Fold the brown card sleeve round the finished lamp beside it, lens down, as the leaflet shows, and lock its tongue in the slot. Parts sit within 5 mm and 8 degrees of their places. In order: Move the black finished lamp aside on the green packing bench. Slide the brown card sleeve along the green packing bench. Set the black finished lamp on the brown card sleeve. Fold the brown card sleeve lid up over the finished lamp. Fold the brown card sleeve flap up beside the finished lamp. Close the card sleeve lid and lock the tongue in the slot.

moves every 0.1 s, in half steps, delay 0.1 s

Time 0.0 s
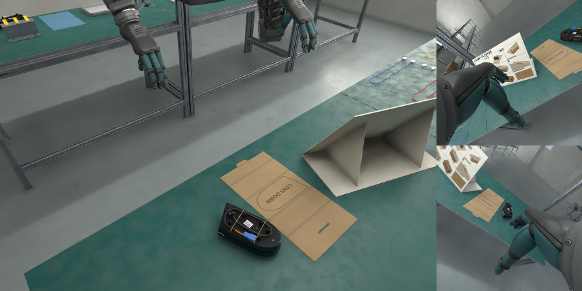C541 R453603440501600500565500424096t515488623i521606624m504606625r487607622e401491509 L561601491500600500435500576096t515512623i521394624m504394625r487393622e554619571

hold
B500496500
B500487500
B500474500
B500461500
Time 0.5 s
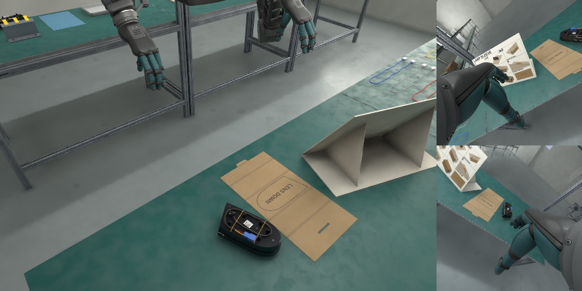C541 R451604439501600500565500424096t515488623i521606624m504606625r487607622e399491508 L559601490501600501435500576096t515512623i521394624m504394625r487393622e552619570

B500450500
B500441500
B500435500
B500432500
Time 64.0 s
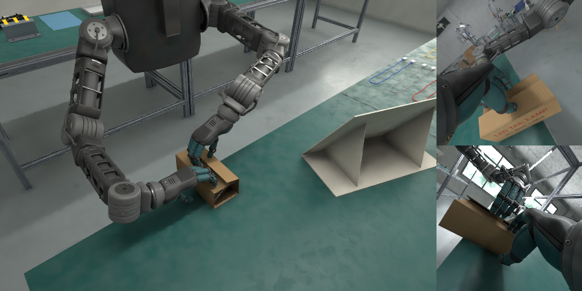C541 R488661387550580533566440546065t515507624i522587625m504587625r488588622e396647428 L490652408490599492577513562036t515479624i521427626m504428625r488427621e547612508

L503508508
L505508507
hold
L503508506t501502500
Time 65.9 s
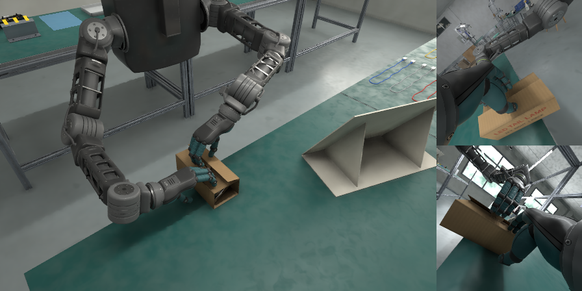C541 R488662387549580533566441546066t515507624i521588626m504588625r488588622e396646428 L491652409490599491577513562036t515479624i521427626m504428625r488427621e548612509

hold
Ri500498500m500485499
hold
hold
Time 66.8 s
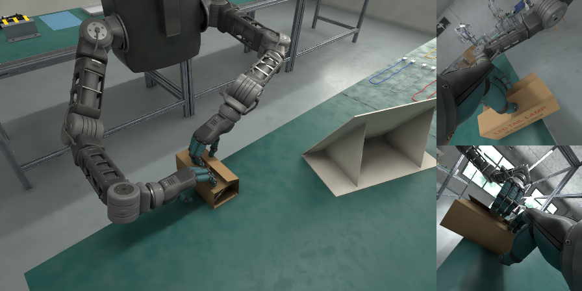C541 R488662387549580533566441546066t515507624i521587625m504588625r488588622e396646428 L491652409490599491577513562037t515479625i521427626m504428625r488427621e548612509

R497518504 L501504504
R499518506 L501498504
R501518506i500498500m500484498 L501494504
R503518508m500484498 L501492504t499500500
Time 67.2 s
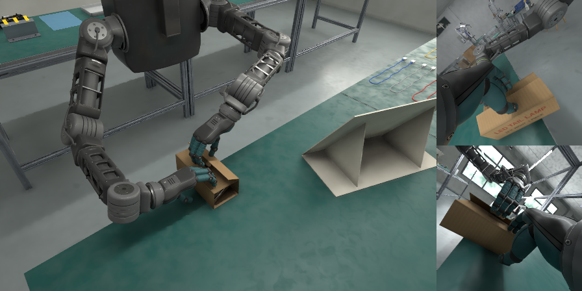C541 R488662387549581533566441546065t515507624i521586626m504587625r488588622e396646428 L491652409490599492577513562037t515480624i521427626m504428625r488427621e548612509

R505518509 L496490501
R505520509 L494490499t500498500
R505520509 L492494497t500497500
R505520509i500500499 L494498497t500496500
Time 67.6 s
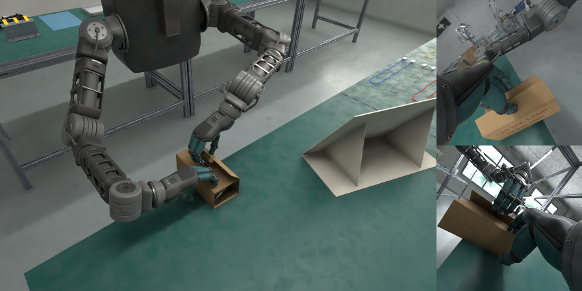C541 R489661388550580533566441546063t515507624i521585626m504585624r488588622e396647428 L491650408490599491577513562039t515482625i521427626m504428625r488427621e548611509

R508520511i500501499m501488500 L494504497
R506520511 L494510499t500495500
Ri500502500m500491501 L494514499t500495499
R503522510 L494512501
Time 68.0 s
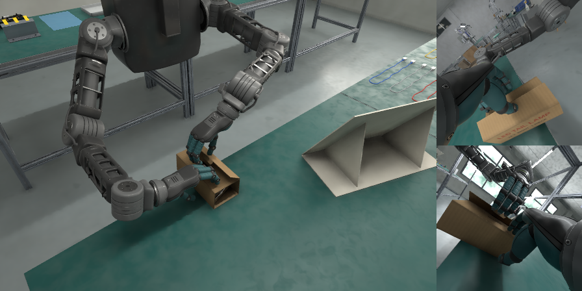C541 R490661388550580532566441546062t515507624i521586625m504582623r488588622e397647428 L489650407490599491577514562038t515481625i521427626m504428625r488427621e547611508

Rm500494502 L496510501t500495499
Rm500495502 L496508503
Rm500496503 Lt501495499
Rm500496502 L499506504
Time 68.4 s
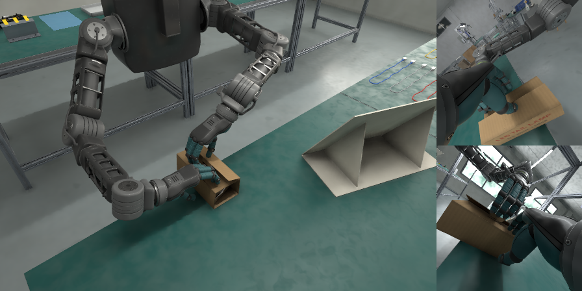C541 R490661389550580532566441546063t515507624i521587625m504582624r488588622e397647428 L489651407490599492577513562037t515480625i521427626m504428625r488427621e546612507

Rm500496502 Lt501495499
Rm500495501
Rm500496501
hold
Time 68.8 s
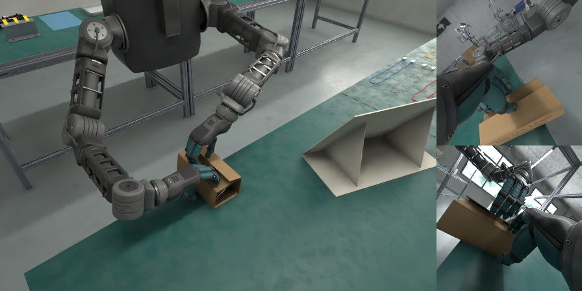C541 R490661389550580532566441546064t515507624i521587625m504585625r488588622e397647428 L489651407490599491577513562035t515478624i521427626m504428625r488427621e546612507

hold
R499518506m500496501 L499502504
R496518503 Lt500498500
R494518501
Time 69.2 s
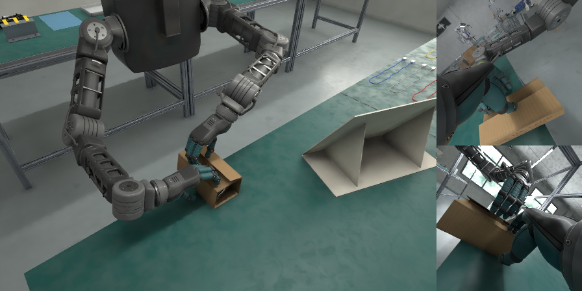C541 R490662389550581532566441546066t515507624i521587625m504588626r488588622e397647428 L489651407490599492577513562034t515477624i521427626m504428625r488427621e546612507

R494516501m500493501 L500502502
R492514499 Lt501499501
R492514499m500491500 Lt500500501
R492514499i500497500m500489499 L498502502
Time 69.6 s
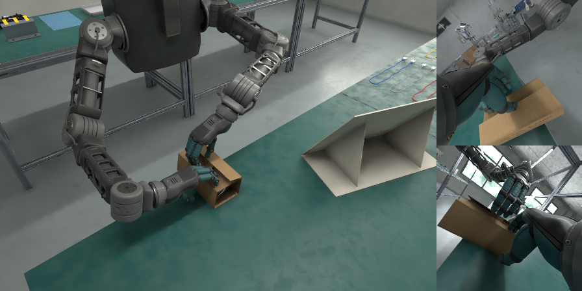C541 R489662388549581533567441546068t515507624i521589625m504591627r488588622e396647428 L489651407490599492577513562033t515476624i521427626m504428625r488427621e546612507

R494512499i500497501m500488499 Lt500502500
R494512499i500496501m500486498
Rm500486498 L498502500t500503500
Ri500495500m500485498 Lt500503500
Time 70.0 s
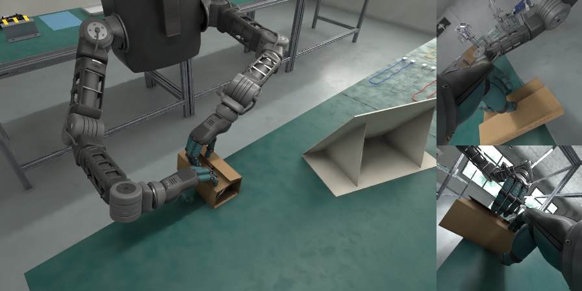C541 R488662388549581533567441546068t515507624i521589625m504591626r488588622e396647428 L489651407490599491577513562034t515476624i521427626m504428625r488427621e546612507

Rm500485498 Lt500503500
Rm500485498 Lt500503500
Rm500485498 L498504502
Ri500496501m500484498
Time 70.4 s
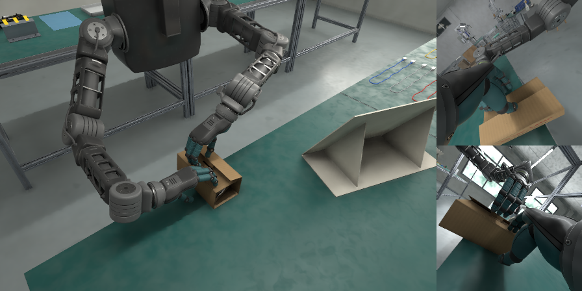C541 R488662388549581533566441546067t515507624i521587625m504589626r488588622e396647428 L489651407490599492577513562036t515478624i521427626m504428625r488427621e546612507

hold
L498506502
Ri500496500m500484497 L498508502
Rm500484497 L498510502t500502501
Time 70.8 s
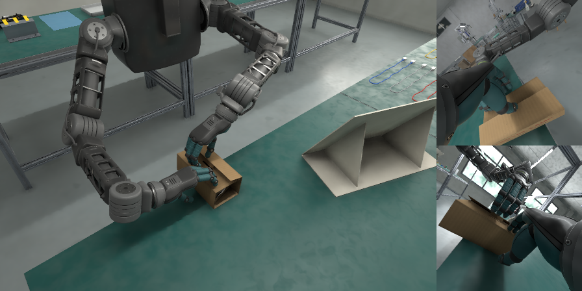C541 R488662388549581533566441546066t515507624i521587626m504589625r488588622e396647428 L488651407490599491577513562036t515479624i521427626m504428625r488427621e546612507

Rm500484497
Ri500497500
L498508502
hold
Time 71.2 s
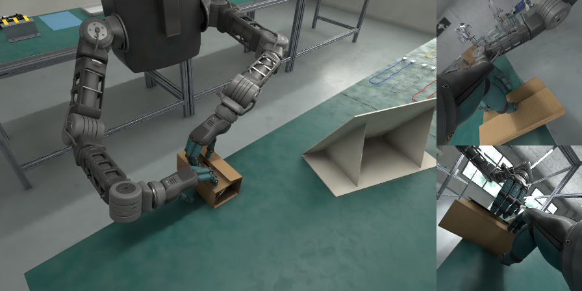C541 R488662388549581533566441546065t515507624i521586626m504587625r488588622e396647428 L489652407490599492577513562036t515479625i521427626m504428625r488427621e546612507

Ri500498500m501485499
hold
Lt499502500
Ri500498500 L496508503
Ri500499500 Lt499501500
L496506501t499501500
L496506501t499500500
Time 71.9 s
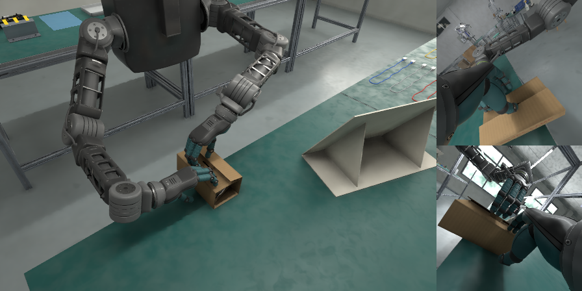C541 R488662387549581533566441546065t515507624i521586625m504587625r488588622e396647428 L488652406490599492577513562037t515480625i521427626m504428625r488427621e546612507

Ri499499500m500484499 L494506501
L496508501
L496508501t499499500
hold
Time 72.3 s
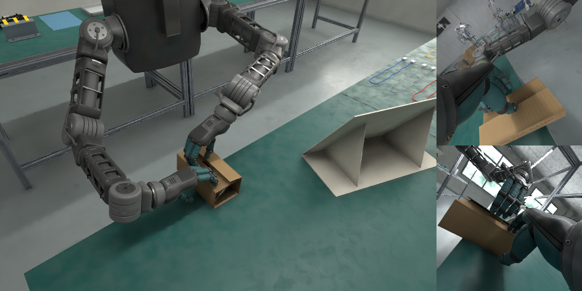C541 R488661387549581533566441546065t515507624i521586625m504587625r488588622e396647428 L488652406490599492577513562037t515480624i521427626m504428625r488427621e545612507

Rm500484498
Lt499499500
hold
hold
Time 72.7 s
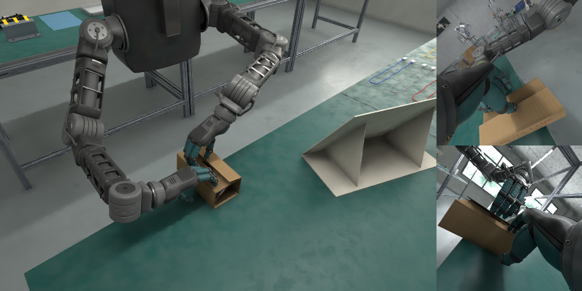C541 R488661387549581533566441546065t515507624i521586625m504587625r488588622e396647428 L488652406490599492577513562036t515479624i521427626m504428625r488427621e545612506

hold
hold
Ri500499500 L498504502
Ri500499500 L498502502
Ri501500500
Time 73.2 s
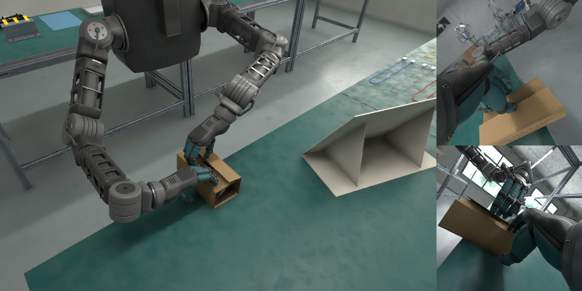C541 R488661387549581533566441546065t515507624i521586625m504587625r488588622e396647428 L488652406490599492577513562036t515478624i521427626m504428625r488427621e545612506

L498502500
Lt499501500
hold
Ri499500500
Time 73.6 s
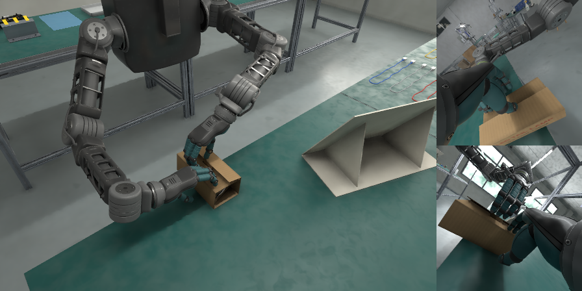C541 R488661387549581533566441546065t515507624i522587625m504587625r488588622e396647428 L488652406490599492577513562036t515478624i521427626m504428625r488427621e545612506

hold
L498502502
hold
L498504502t499500500
L498506502
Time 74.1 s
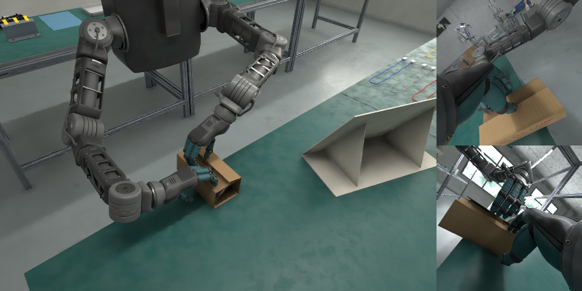C541 R488661387549581533566441546065t515507624i521587625m504587625r488588622e396647428 L488652406490599492577513562036t515479624i521427626m504428625r488427621e545612506

L496508501
R494518501
L496506501
R492518501 L496504501e500494500
